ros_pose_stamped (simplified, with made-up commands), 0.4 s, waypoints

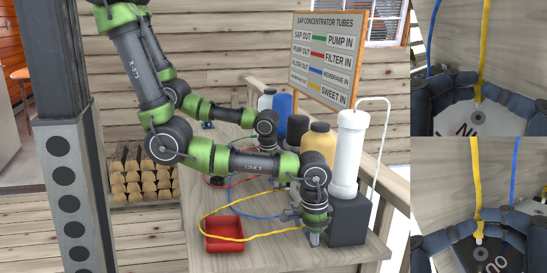R 541 -278 58, 10 59 -80, -9 81 58, 3, tips 0 -10 126, 12 10 130, -12 11 132. L 540 -82 58, 11 -58 -80, 8 81 -58, 3, tips 0 11 126, 12 -9 130, -12 -10 132. Base. Camera 188 -975 621, 11 93 -36, 99 -13 -2
right_pose: {position: {x: 0.5407, y: -0.2782, z: 0.0578}, orientation: {x: -0.026, y: 0.949, z: 0.308, w: 0.063}}
right_gripper: {position: 0.0031}
right_thumb: {thumb_x: 0.0000, thumb_y: -0.0099, thumb_z: 0.1263}
right_index: {index_x: 0.0115, index_y: 0.0098, index_z: 0.1305}
right_middle: {middle_x: -0.0115, middle_y: 0.0109, middle_z: 0.1317}
left_pose: {position: {x: 0.5399, y: -0.0820, z: 0.0584}, orientation: {x: 0.023, y: 0.950, z: -0.306, w: 0.065}}
left_gripper: {position: 0.0032}
left_thumb: {thumb_x: 0.0000, thumb_y: 0.0108, thumb_z: 0.1262}
left_index: {index_x: 0.0115, index_y: -0.0088, index_z: 0.1304}
left_middle: {middle_x: -0.0115, middle_y: -0.0101, middle_z: 0.1316}
base: {forward: 0.0000, left: 0.0000, turn_left: 0.000}

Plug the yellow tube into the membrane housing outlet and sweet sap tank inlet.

right_pose: {position: {x: 0.5633, y: -0.2750, z: 0.0578}, orientation: {x: -0.033, y: 0.950, z: 0.309, w: 0.041}}
right_gripper: {position: 0.0000}
right_thumb: {thumb_x: 0.0000, thumb_y: 0.0105, thumb_z: 0.1099}
right_index: {index_x: 0.0115, index_y: -0.0087, index_z: 0.1174}
right_middle: {middle_x: -0.0115, middle_y: -0.0111, middle_z: 0.1157}
left_pose: {position: {x: 0.5620, y: -0.0828, z: 0.0584}, orientation: {x: 0.023, y: 0.950, z: -0.306, w: 0.064}}
left_gripper: {position: 0.0000}
left_thumb: {thumb_x: 0.0000, thumb_y: -0.0043, thumb_z: 0.1161}
left_index: {index_x: 0.0115, index_y: 0.0057, index_z: 0.1208}
left_middle: {middle_x: -0.0115, middle_y: 0.0069, middle_z: 0.1200}
base: {forward: 0.0000, left: -0.0001, turn_left: 0.000}
